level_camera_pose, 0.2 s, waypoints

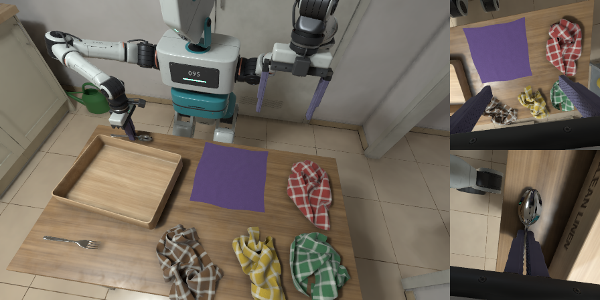R -356 787 638, 0 100 0, -12 0 -99, 6. L 189 432 463, -2 99 -15, 99 0 -16, 128. Base. Camera 800, 5 80 59, 100 -6 0
R411697410500600500488500401006 L547608366498599485599500484128 B500500500

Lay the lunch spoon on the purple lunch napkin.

R411694409500600500488500401000
